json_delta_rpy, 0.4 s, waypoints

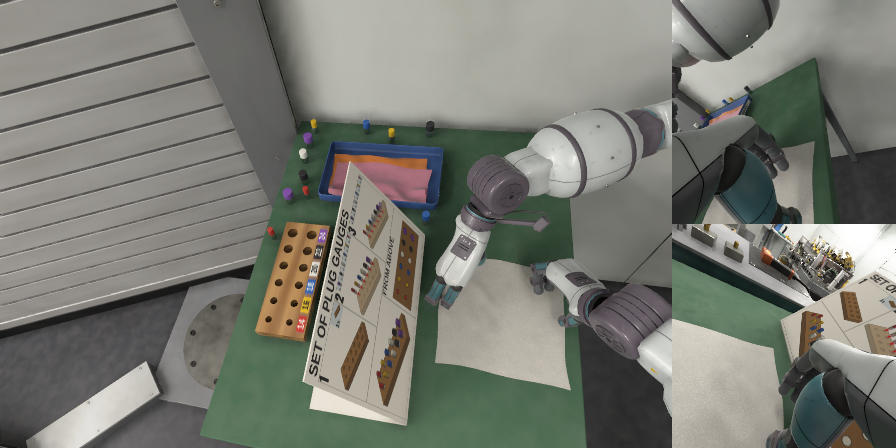R 886 13 45, 5 -2 -100, 57 82 1, 52, tips 21 21 154, 30 94 155, 6 94 155. L 690 39 44, 5 0 -100, -35 94 -1, 52, tips 21 -22 153, 30 -94 154, 6 -94 154. Base. Camera 968 414 945, 17 -51 -84, -98 -11 -14

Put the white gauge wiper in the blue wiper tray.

{"right": {"position": {"x": 4.9, "y": 31.9, "z": -17.4}, "rotation": {"roll": 0.0, "pitch": -0.2, "yaw": 0.0}, "thumb": {"thumb_x": 0.2, "thumb_y": 0.1, "thumb_z": 0.0}, "index": {"index_x": -0.1, "index_y": -0.1, "index_z": 0.0}, "middle": {"middle_x": 0.0, "middle_y": -0.2, "middle_z": 0.0}}, "left": {"position": {"x": 2.9, "y": 33.6, "z": -16.7}, "rotation": {"roll": 0.2, "pitch": 0.2, "yaw": -4.1}, "thumb": {"thumb_x": 0.1, "thumb_y": -0.3, "thumb_z": 0.0}, "index": {"index_x": -0.1, "index_y": 0.5, "index_z": 0.1}, "middle": {"middle_x": 0.0, "middle_y": 0.3, "middle_z": 0.1}}, "base": {"forward": -0.1, "left": 0.0, "turn_left": 0.0}}
